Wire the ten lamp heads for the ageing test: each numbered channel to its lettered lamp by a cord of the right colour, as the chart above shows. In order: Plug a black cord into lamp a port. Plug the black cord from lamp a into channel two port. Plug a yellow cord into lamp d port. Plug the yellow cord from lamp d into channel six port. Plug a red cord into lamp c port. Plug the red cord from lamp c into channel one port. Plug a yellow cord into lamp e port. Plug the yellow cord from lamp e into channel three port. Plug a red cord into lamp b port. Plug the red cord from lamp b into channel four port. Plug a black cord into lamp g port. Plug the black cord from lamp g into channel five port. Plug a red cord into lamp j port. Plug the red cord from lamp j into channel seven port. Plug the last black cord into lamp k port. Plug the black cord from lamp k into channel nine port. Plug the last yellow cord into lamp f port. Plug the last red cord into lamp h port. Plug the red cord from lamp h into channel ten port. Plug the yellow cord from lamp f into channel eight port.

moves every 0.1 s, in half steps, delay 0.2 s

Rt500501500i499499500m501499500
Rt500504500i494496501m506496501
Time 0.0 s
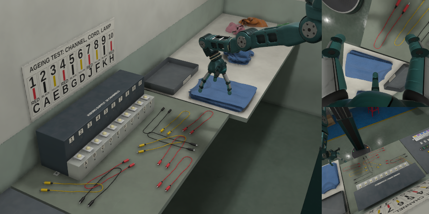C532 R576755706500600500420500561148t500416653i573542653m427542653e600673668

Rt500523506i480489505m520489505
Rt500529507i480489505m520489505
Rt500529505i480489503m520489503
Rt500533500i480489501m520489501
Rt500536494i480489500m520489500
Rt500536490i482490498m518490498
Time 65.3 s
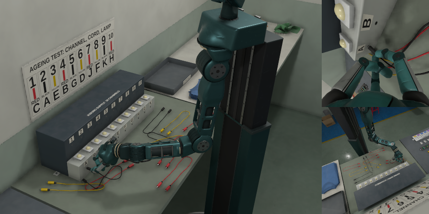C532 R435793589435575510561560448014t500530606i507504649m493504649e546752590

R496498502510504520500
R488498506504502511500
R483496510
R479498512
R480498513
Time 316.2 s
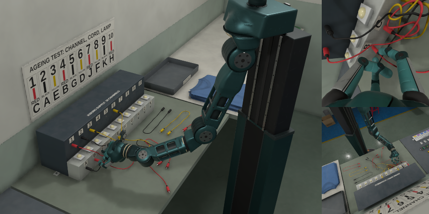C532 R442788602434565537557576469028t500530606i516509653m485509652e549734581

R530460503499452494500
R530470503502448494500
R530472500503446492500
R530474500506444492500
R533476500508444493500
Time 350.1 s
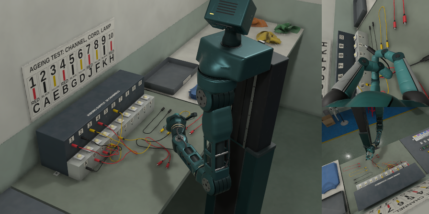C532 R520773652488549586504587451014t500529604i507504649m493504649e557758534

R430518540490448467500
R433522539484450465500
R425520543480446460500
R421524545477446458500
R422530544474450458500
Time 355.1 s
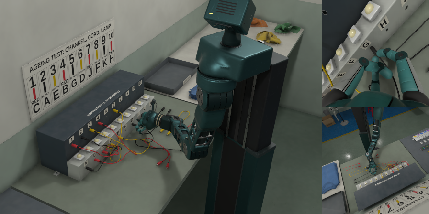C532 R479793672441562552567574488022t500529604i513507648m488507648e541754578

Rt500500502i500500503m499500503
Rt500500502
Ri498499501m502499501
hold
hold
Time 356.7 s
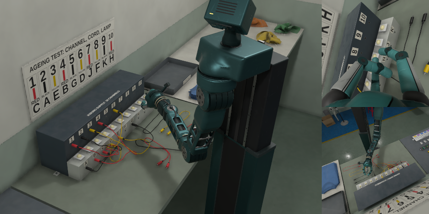C532 R493764691468549581521587456027t500529606i515509652m485509652e539755575

R572560484474570525500
R566574469472564521500
R559576462472558514500
R543564463477544508500
R527546470485528504500
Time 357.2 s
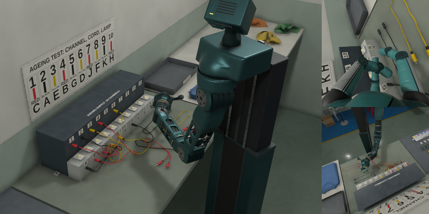C532 R510775689500560580474577442027t500529606i515509652m485509652e536755574

R515526484492514501500
R505512494496506499500
hold
hold
R500498500
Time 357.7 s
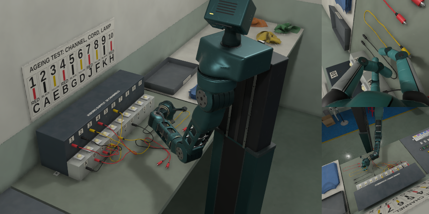C532 R517785683514569571457569442027t500529606i515509652m485509652e534754575

R500490500e500490500
R500474500e500472500
R500456500e500458500
R500446500e500454500
R500446500e500456500
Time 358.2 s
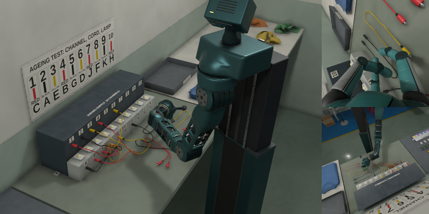C532 R516781683515569571457569442027t500529606i515509652m485509652e534750575

R500454500e500458500
R500468500e500458500
Re500472500
hold
hold
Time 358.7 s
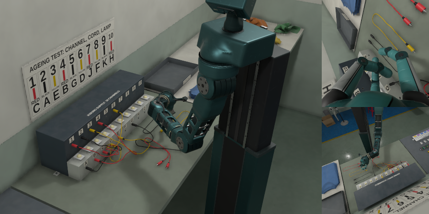C532 R517770683515569571457569442027t500529606i515509652m485509652e534741575

hold
hold
R504502485498506499500
R507506470494514498500
R513514450487526498500
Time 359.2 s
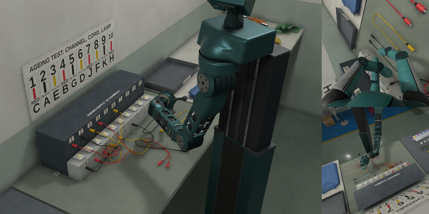C532 R517770682516569570456569442027t500529606i515509652m485509652e534740575

R517520430484536498500
R522532411478546499500
R529544399476554499500
R530556397476556502500
R529564399476554505500
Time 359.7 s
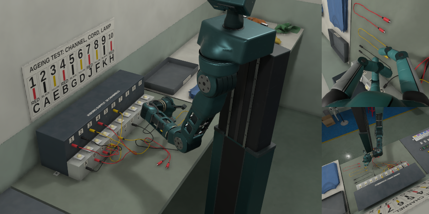C532 R521776666534577554442562448027t500529606i515509652m485509652e532740573

R526562412478550506500
R523556427481542506500
R517542448486530505500
R512528464490520503500
R506514482493512502500
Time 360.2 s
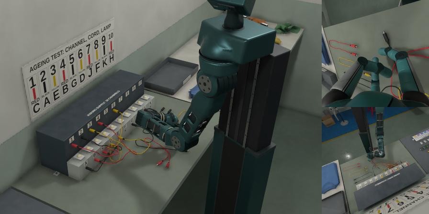C532 R529792642547586521420551468027t500529606i515509652m485509652e529739574

R503506492
hold
R500500500
hold
hold
R506510499502506501500
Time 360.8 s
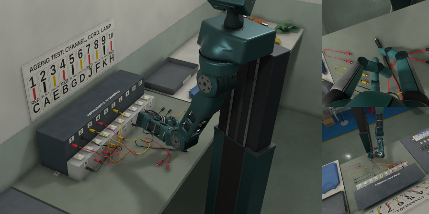C532 R530794639547587516418550471027t500529606i515509652m485509652e529739574

R512522497503514500500
R516532495501518498500
R516536495500516500500
R512534497500510500500
R506528499
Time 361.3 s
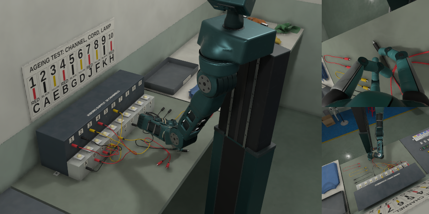C532 R532799638549586513416550479027t500529606i515509652m485509652e527737577

R503516500500502500500
Ri501501501m499501501
Ri502501502m498501502
Ri504502503m498501503
Ri492495500m508495500
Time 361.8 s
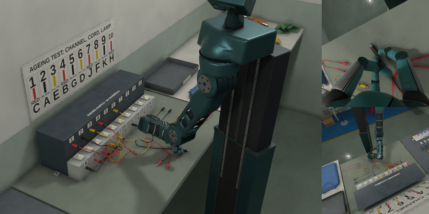C532 R533802638549586511415550482025t500529606i514508651m485508652e526736580

Ri483490490m517490490
Ri484491489m515491489
Ri491495493m509496493
Ri493496495m506498496
Ri494496496
Rt500500499i494496496m506497497
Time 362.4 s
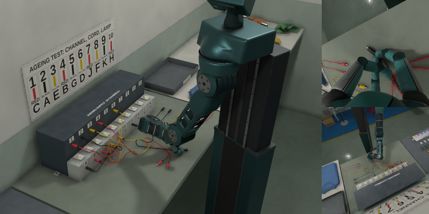C532 R533803638549587511415550482015t500529606i508504648m492505648e526736580

Rt500500498i493495496m506497497
hold
hold
hold
R500500500
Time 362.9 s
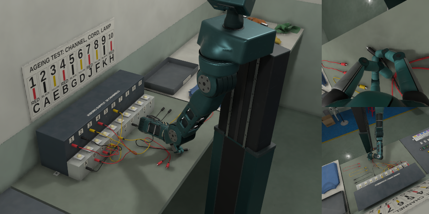C532 R533803638549587511415550482016t500529605i508504649m491505649e526736580

R500498500
R500496500
R500492500
R500482500503498502500t500500502i492495495m507496496
R498472499509494504500t500500499i490494493m509495494
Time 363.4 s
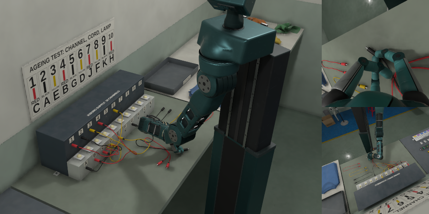C532 R533803638549587511415550482015t500529604i507504648m492505649e526736579

R495464496518486509500i489493492m511494493
R488460496526476509500m512493492
R481458496534462508500
R472456497538450506500t500500501
R465456496540440503500
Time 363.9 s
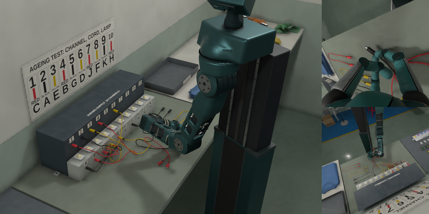C532 R532796638542587525415548479014t500529604i506504648m492504648e533741569

R460456497540434500500
R454454501538432499500
R450452503537430498500
R444446505535430497500
R438442506535430494500
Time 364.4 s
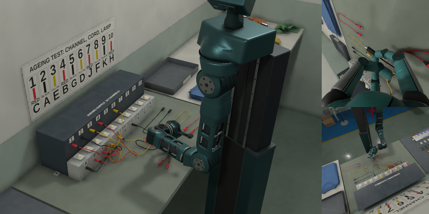C532 R522784639516572567431557456014t500529605i507504648m492504648e550745548

R431438508533430493500
R427438510530430490500
R423446512524432488500
R420458513519436482500
R418476513511436476500
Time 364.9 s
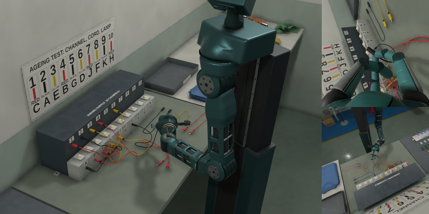C532 R505768641472550582467575443014t500529604i507504648m492504648e561743537

R416488515504438471500
R417498517499438464500
R414498518496440459500
R414500518489442454500
R414500518486444452500
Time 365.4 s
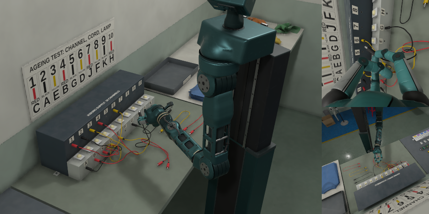C532 R483762644443554562518581445014t500529605i507504648m492504648e553745542

R414502521485450451500
R416502525482460454500
R430504523487476468500
R448504519492488484500
R472506511
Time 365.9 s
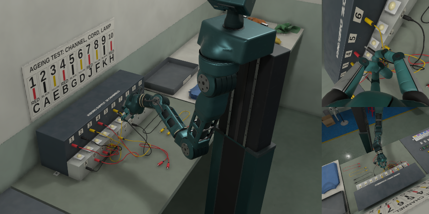C532 R461763648451582528570557457014t500529605i506504648m492504648e536742569

R489500504
hold
R500498500
hold
R499500502501500498500
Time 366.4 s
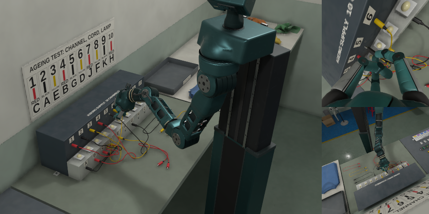C532 R454764650455587523576550459014t500529605i506504648m492504648e530738577

hold
hold
R493502502494502491500
R487506508490506483500
R483514510492506484500
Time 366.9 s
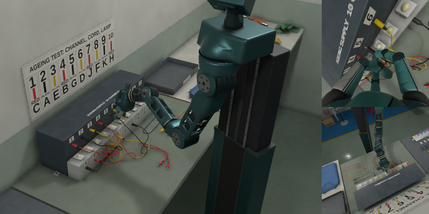C532 R454764650456587523576550459014t500529605i506504648m492504648e530738577

R487524508494504491500
R491518506496502495500
R489506504
R489498504
R491500506
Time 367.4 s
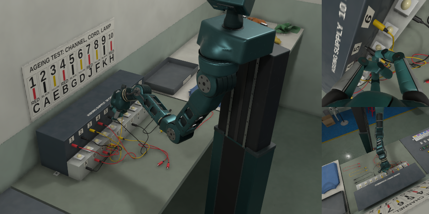C532 R451768652466592519579539453014t500529605i506504648m492504648e524734582

hold
R495496504
hold
R496498502502500501500
hold
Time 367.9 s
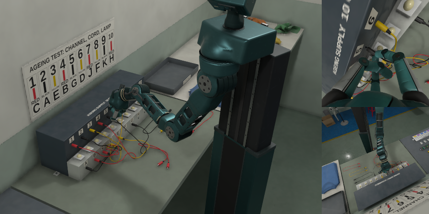C532 R450768653467592519580538453014t500529605i507504648m492504648e523734582

R496498502503500502500
R499498502507500510500
R500498500512500521500
R503498500517498530500
R504496498521498538500
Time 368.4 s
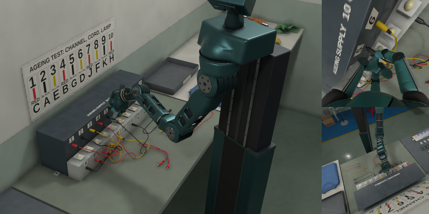C532 R450768653464591521579541454014t500529605i507504648m492504648e524735581

R505496496521500538500
R504498498519502532500
R504500498515502526500
R503500500512500521500
R498500503508500513500t500500501
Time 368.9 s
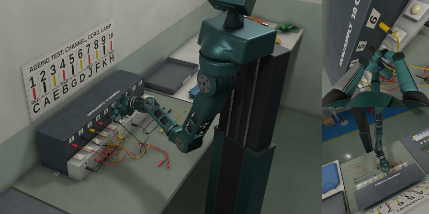C532 R450767652441573534563568464014t500529604i507504649m492504648e533740572

R488498509
R481496508t500500502
R478498509500500503500
R480500507
R484498508t500500498
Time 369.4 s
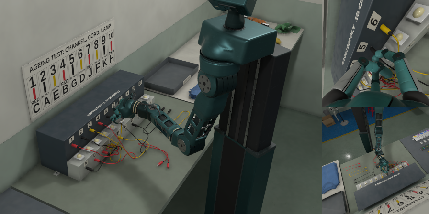C532 R450767653434565538556576467015t500529606i507504649m492505648e534741571

R494500501
R505498496
R506498495
hold
hold
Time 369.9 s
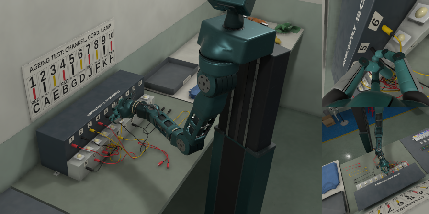C532 R449767653434564538555577467015t500529605i507504649m492505648e534741570

hold
Rt500500502i505503500m496503499
Ri508505499m492505499
hold
Rt500500498i510506502m491505501
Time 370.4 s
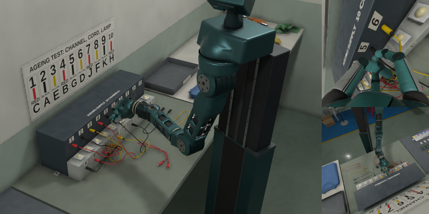C532 R449767653433564538555577467016t500529606i508505648m491505648e535741570

Ri504502504m497502504
R500502500i501500503m500500503
Ri498499503m502499503
hold
Rt500500501m501499501
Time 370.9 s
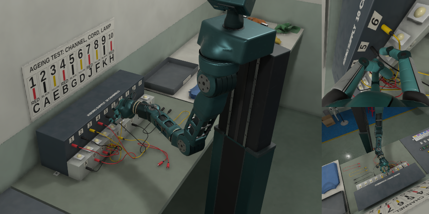C532 R450767653433564538555577467030t500529604i517510651m483510651e535741570

Rt500500502
Rt500500502
hold
R500496500
R501478496
R502456494496500505500
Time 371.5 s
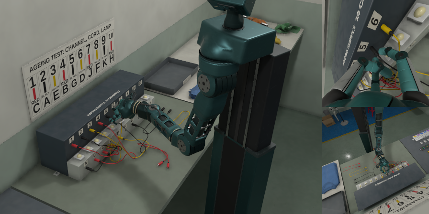C532 R450767653433564538555577467027t500529606i516509653m485509652e535741570

R496434492486504522500
R489420492474508538500
R486412489464508551500
R484412491458508559500
R488414493456508562500
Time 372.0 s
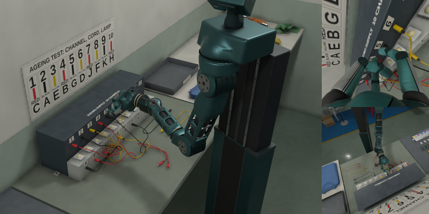C532 R448750650421553532535581453027t500529606i516509653m485509652e536741569

R492416494455506563500
R500418497455504563500
R506422502454504561500
R512424507454502561500
R518426509456502562500
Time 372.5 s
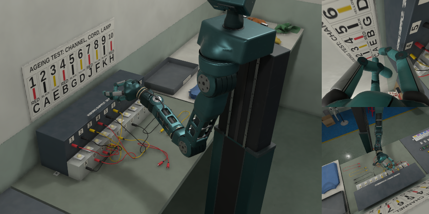C532 R446730649404518522495565424027t500529606i516509653m485509652e536742568

R526430515455502563500
R532436517453500562500
R537442521453500562500
R542448524454500561500
R544454528454500561500
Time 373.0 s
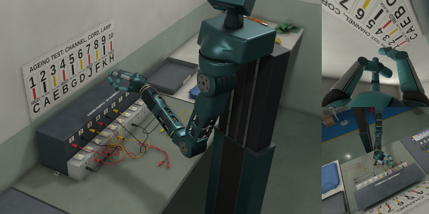C532 R452711653407474525470519406027t500529606i516509653m485509652e536742568

R547462531454500561500
R550474533454498561500
R552482534451498561500
R552492534451498561500
R550502533453500559500
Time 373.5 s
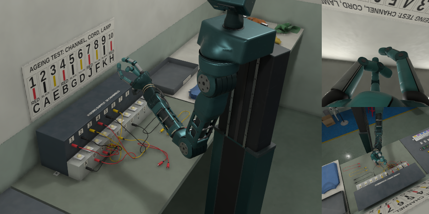C532 R465701661430442542476464410027t500529606i516509653m485509652e537742567

R549514535451500558500
R545522534451498558500
R542532531449498557500
R537540528448500556500
R530550523448500556500
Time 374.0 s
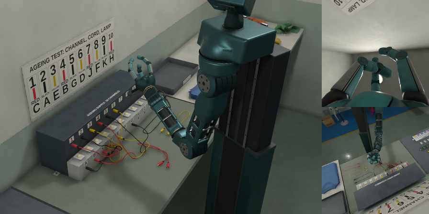C532 R478703670463437568508424435027t500529606i516509653m485509652e537742566

R524556518446500555500
R517564510445500553500
R511568506443500552500
R502576497443498549500
R496576489441498548500
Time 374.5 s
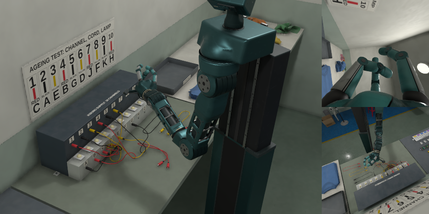C532 R486718676488465593549417475027t500529606i516509653m485509652e537743566

R487580478439498547500
R478578469439498544500
R473578457436496542500
R467574445433496539500
R463570432432494537500
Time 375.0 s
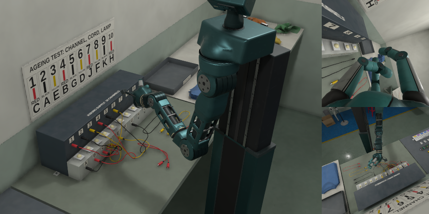C532 R483740671492514599580442515027t500529606i516509653m485509652e538743565

R459564421432494534500
R457556407430492530500
R456548396430488527500
R460536387430486523500
R465526381430484520500
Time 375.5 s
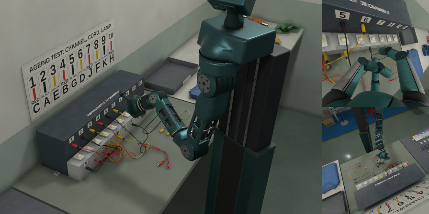C532 R472758650475563574590487541027t500529606i516509653m485509652e538743565

R472512374429482514500
R481502373432480511500
R489490372435476506500
R498484373438474503500
R508478383444474501500
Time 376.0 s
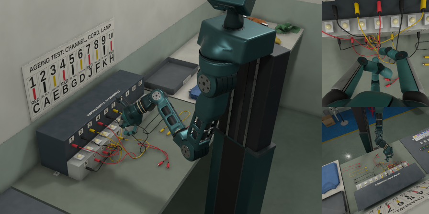C532 R464763617457588521582528549027t500529606i516509653m485509652e538743564

R516476399453476499500
R515480426464480498500
R513486452477486498500
R507492478488492499500
hold
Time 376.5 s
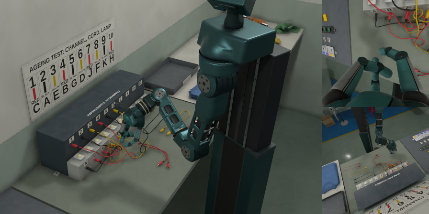C532 R467757590458588476573548549027t500529606i516509653m485509652e538743564

R500500500
hold
hold
B494500503
B484500509
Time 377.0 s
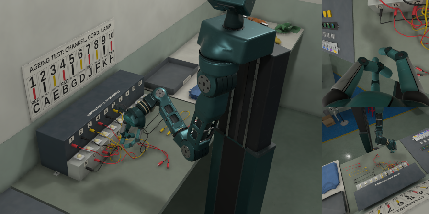C532 R467757588459587472571550549027t500529606i516509653m485509652e538743564

B471500517
B460499524
B449498530
B441498533
R502498501 B436498534
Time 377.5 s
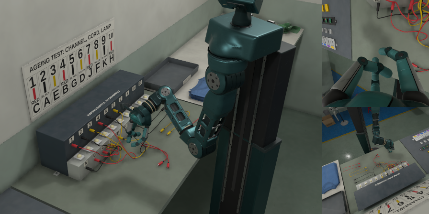C532 R476757591460587470569549553027t500529606i516509653m485509652e546743569

R500500500 B432498537
B430497539
B430497538
B434498535
B439498531
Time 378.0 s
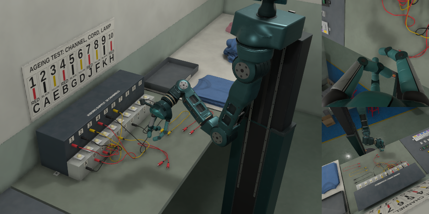C532 R498757602464587465561550561027t500529606i516509653m485509652e570743588

B446498529
B455499525
B466499517
R497500498 B477499511
B489500505
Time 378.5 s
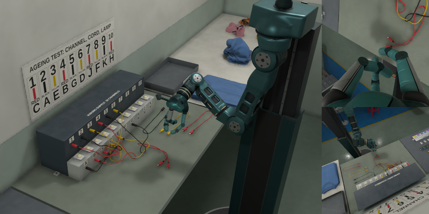C532 R516757613468587462555550567027t500529606i516509653m485509652e589743608

hold
hold
hold
hold
hold
